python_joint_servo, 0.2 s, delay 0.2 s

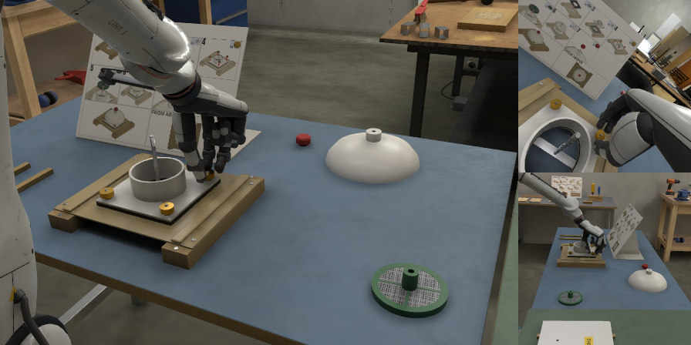R joints -17 10 113 -33 27 30, 637 158 72, 0 -1 -100, 100 2 0, 23, tips 22 44 176, 35 87 177, 9 89 178, -14 60 80, -31 59 73. Torso joints 416. Base. Camera -95 -347 526, 78 42 -47, 46 -89 -4
arm.servo_j([-0.298, 0.177, 1.978, -0.577, 0.464, 0.528])
arm.gripper.move(0.023)
arm.move_thumb(0.022, 0.044, 0.176)
arm.move_index(0.035, 0.087, 0.177)
arm.move_middle(0.009, 0.089, 0.178)
arm.move_ring(-0.014, 0.060, 0.080)
arm.move_little(-0.031, 0.059, 0.073)
torso.move(0.416)
base.move(0.000, 0.000, 0.000)

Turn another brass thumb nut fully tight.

arm.servo_j([-0.298, 0.169, 1.967, -0.566, 0.488, 0.502])
arm.gripper.move(0.035)
arm.move_thumb(0.021, 0.039, 0.176)
arm.move_index(0.033, 0.094, 0.178)
arm.move_middle(0.009, 0.094, 0.178)
arm.move_ring(-0.014, 0.057, 0.089)
arm.move_little(-0.029, 0.054, 0.081)
